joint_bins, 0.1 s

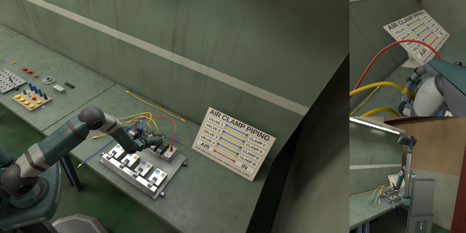R joints -23 59 99 -48 77, 684 308 109, 41 82 -41, 88 -47 -5, 0, tips 17 36 106, 21 57 109, 6 46 62. Torso joints 700. Base. Camera 421 -563 1156, 27 66 -70, 95 -30 9

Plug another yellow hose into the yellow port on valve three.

128 130 123 136 131 1 128 128 128 128 128 128 128 128 128 128 128 128 128
